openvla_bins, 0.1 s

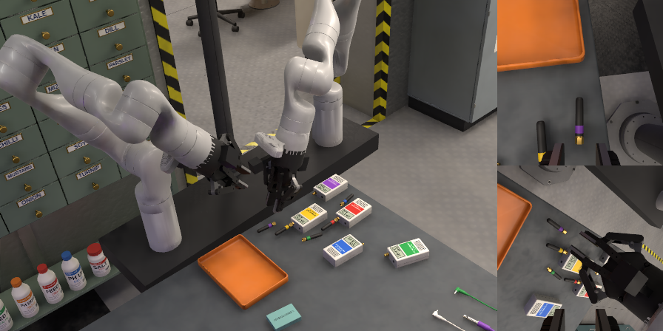R -20 21 1212, 54 36 76, 17 -93 32, 24. L 63 80 1380, -21 88 44, -50 -48 72, 24. Camera 971, -10 -79 -60

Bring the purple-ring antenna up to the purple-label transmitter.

128 128 128 127 127 128 71 128 128 128 128 128 128 73
